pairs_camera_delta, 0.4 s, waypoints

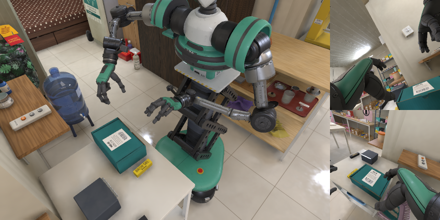R -217 -63 920, 33 83 45, -62 55 -56, 79, tips 15 0 124, 24 94 126, 7 94 125, -10 40 66, -21 39 60. L -54 28 876, -69 71 -15, 23 40 89, 80, tips 15 0 125, 23 -94 126, 7 -94 126, -10 -40 66, -21 -39 60. Base. Camera 811, -2 -70 -71

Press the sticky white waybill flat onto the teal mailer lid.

R: position x=-3 y=-8 z=+2 rotation rx=+0.2 ry=+0.1 rz=-0.2 grip=-1 thumb thumb_x=+0 thumb_y=+1 thumb_z=+0 index index_x=+0 index_y=+0 index_z=+0 middle middle_x=+0 middle_y=+0 middle_z=+0 ring ring_x=+0 ring_y=+0 ring_z=-1 little little_x=+0 little_y=+0 little_z=-1 | L: position x=+0 y=+0 z=+0 rotation rx=+0.0 ry=-0.1 rz=+0.0 grip=-1 thumb thumb_x=+0 thumb_y=+0 thumb_z=+0 index index_x=+0 index_y=+0 index_z=+0 middle middle_x=+0 middle_y=+0 middle_z=+0 ring ring_x=+0 ring_y=+0 ring_z=+0 little little_x=+0 little_y=+0 little_z=+0 | base forward=+0 left=+0 turn_left=+0.0
